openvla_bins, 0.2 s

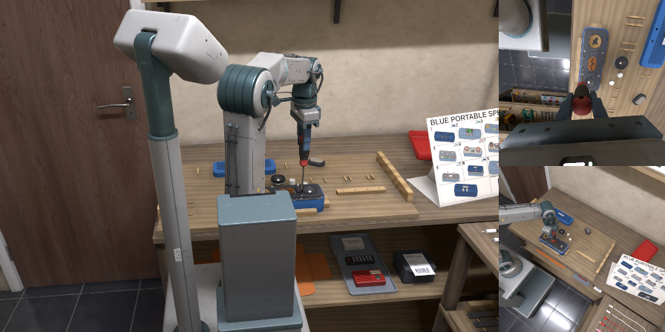R 162 -67 1233, 4 87 49, -26 -46 85, 31. Base. Camera 820, -2 -87 -49

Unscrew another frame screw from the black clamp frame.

128 128 129 130 206 172 0 128 128 128
